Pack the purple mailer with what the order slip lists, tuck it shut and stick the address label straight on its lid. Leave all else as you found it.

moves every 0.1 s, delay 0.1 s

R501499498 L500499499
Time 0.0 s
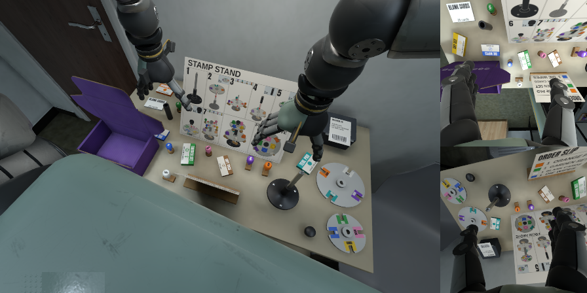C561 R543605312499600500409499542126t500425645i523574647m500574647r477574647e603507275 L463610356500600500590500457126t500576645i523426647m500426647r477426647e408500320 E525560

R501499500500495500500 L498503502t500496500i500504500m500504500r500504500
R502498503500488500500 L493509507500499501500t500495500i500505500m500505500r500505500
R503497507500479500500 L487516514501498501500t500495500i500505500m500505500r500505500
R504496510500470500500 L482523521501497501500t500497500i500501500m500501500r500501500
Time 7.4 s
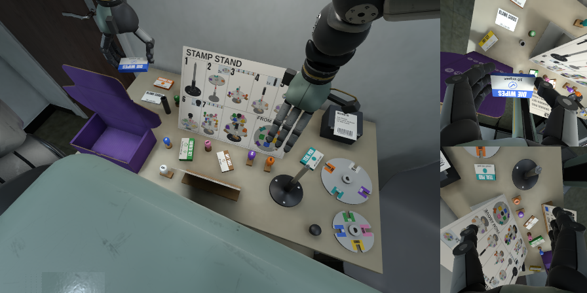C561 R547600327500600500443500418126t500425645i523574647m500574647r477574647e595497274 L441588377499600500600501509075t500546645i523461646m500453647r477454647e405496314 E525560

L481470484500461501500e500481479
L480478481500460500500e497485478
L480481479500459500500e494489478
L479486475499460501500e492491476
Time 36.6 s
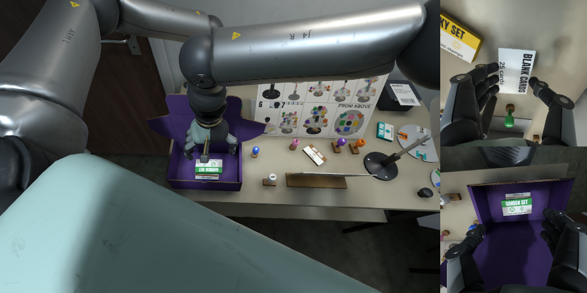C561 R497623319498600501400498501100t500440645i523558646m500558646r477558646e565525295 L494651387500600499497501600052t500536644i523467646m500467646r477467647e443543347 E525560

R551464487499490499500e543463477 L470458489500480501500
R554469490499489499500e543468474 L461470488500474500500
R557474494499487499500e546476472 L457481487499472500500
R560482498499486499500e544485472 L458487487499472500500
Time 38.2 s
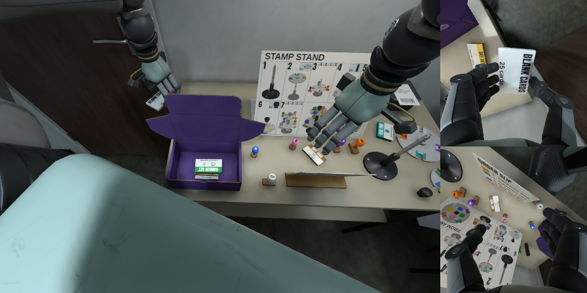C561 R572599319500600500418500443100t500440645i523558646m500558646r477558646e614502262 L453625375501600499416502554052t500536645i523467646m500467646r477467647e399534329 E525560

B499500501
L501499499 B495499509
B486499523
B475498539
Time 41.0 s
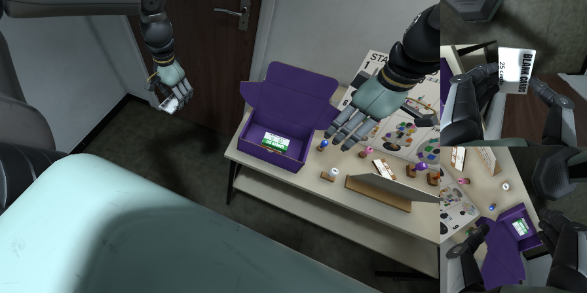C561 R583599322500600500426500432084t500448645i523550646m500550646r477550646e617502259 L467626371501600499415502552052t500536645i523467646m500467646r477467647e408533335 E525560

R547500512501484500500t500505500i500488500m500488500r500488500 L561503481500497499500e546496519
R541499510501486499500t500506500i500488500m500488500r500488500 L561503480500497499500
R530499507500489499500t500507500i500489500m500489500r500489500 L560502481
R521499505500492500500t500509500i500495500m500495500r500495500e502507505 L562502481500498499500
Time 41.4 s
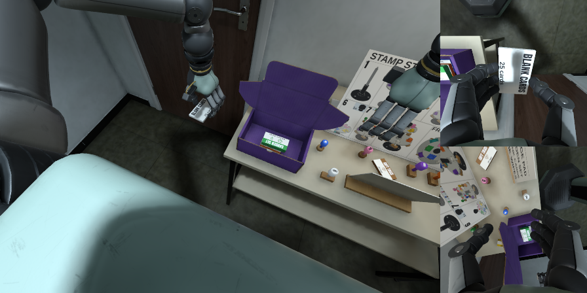C561 R603599328500600500444500417064t500454645i523536646m500537646r477536646e619503257 L493627364501600499413502549052t500536645i523467646m500467646r477467647e427531343 E525560

R510499501t500510500i500496500m500496500r500496500e504508503 L561503481500497499500t500490498i500504500m500504500e560494507
Rt500511500 L560502482501497500500e561493502
Rt500502500i500497500m500497500r500497500 L560501482501498500500e561498498
R499499499t500501500i500499500m500499500r500499500 L559502482500498499500e559505495
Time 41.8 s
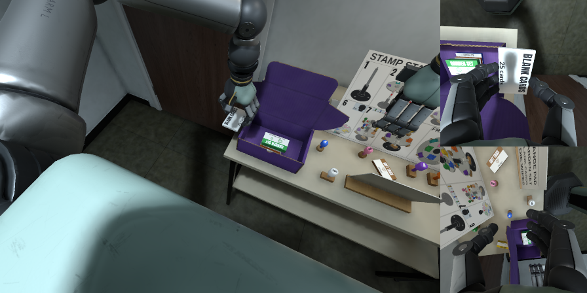C561 R609599330499600500450500413049t500464645i523530646m500530647r477530646e620505257 L520629356501600499411501546052t500536644i523467647m500467646r477467647e452529346 E525560

Rt500502500 L555502483500498499500e554507492
Rt500502500m500499500 L548502485e547507490
Rt500506499i500498500m500497500r500498500 L537502488501499499500
Rt500502500i500501500m500500501r500500501 L525500492
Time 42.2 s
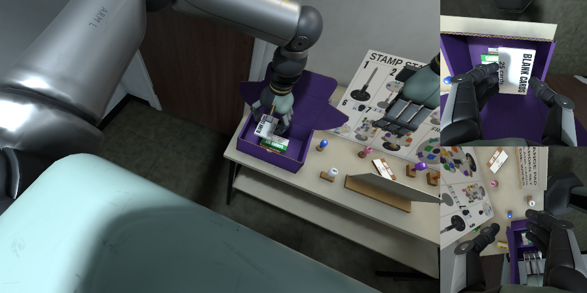C561 R609599330499600500450500413045t500466645i523529646m500529647r477529646e619505258 L545630349501600499410501543052t500536644i523467647m500467647r477467647e476531343 E525560

Rt500502500i500499500m500499500r500499500 L511499496500499499500
Ri500501500m500501500r500501500
hold
Rm500501500
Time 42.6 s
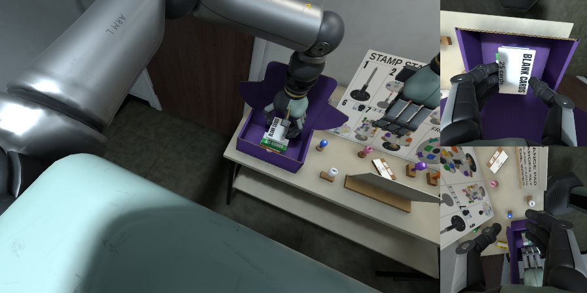C561 R608599330499600500450500413041t500469645i523528646m500528647r477528647e619505258 L552630347502600499409502542052t500536644i523467647m500467647r477467647e482533342 E525560

hold
hold
R498499499
R496499499 L497499500
hold
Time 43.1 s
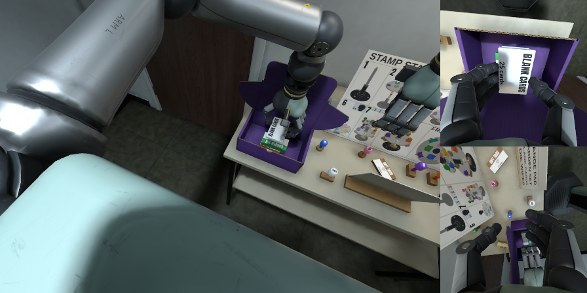C561 R608599330499600500450500413042t500469645i523529646m500529647r477529647e619505258 L552630347502600499409502542052t500536644i523467647m500467647r477467647e481533342 E525560

R498499499
hold
hold
L499507499
L499516499
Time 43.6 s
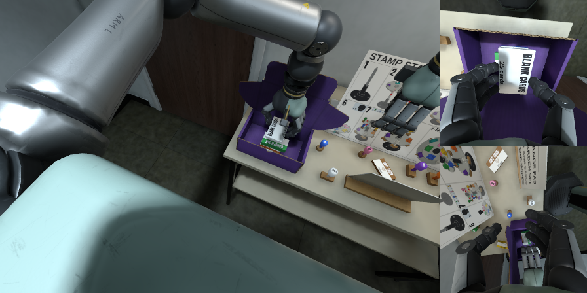C561 R608599330499600500450500413042t500469645i523529646m500529647r477529647e619505258 L551630348502600499409502542052t500536644i523467647m500467647r477467647e481533342 E525560

L499524498
L499528498
L499526498
L499520499501501500500
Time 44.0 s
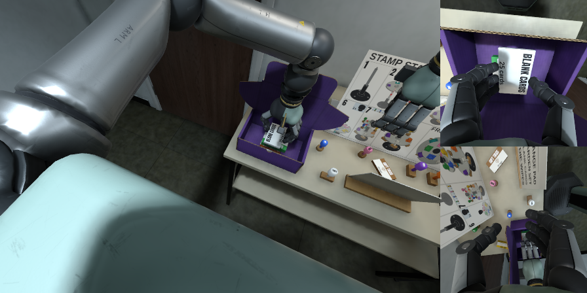C561 R608599330499600500450500413042t500469645i523529646m500529647r477529647e619505258 L551640347502600499409502542052t500536644i523467647m500467647r477467647e483539342 E525560

L499515499
L499512498500500500500
L499505499
hold
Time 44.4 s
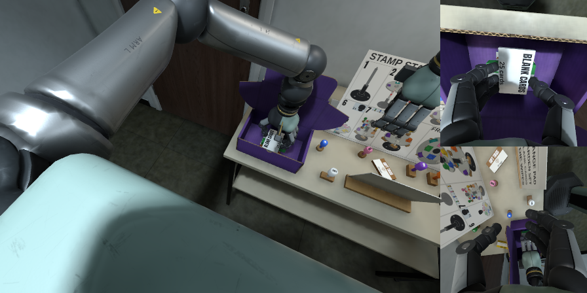C561 R608599330499600500450500413042t500469645i523529646m500529647r477529647e619505258 L551648347501600499410501543052t500536644i523467647m500467647r477467647e484544342 E525560

hold
Lt500493499i500503500m500504500r500505499
Lt500498500i500501500m500501500r500502500
Lt500501500i500499500m500499500r500499500
hold
Lt500501500i500499500m500499500r500499500
Li500498500m500498500r500499500
Lt500503500i500496500m500496500r500496500
Lt500507500i500491500m500491500r500491500
Lt500507500i500489500m500490500r500490500
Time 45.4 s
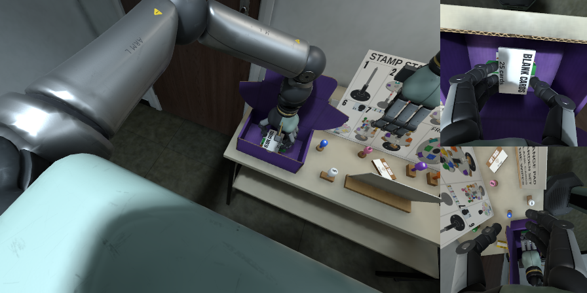C561 R608599330499600500450500413042t500469645i523529646m500529647r477529647e619505258 L552648347502600499410502543056t500538645i523465647m500465647r477465647e484544342 E525560

Lt500505500i500490500m500490500r500490500
Li500493500
hold
hold
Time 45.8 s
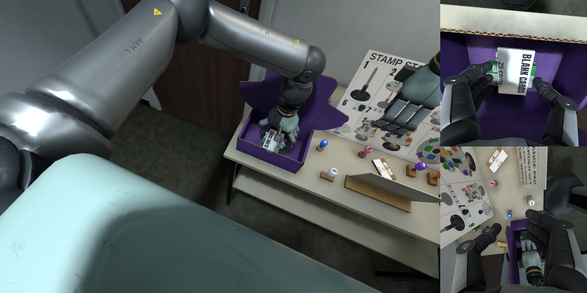C561 R608599330499600500450500413042t500469645i523529646m500529647r477529647e619505258 L551648347502600499410502543072t500544645i523455647m500455647r477455647e484544342 E525560

Lm500500499r500500499
L499498500i500501500m500501500r500501500
L499494500m500503500r500502500e502495499
L499490499i500503500m500503500r500503500e503492498
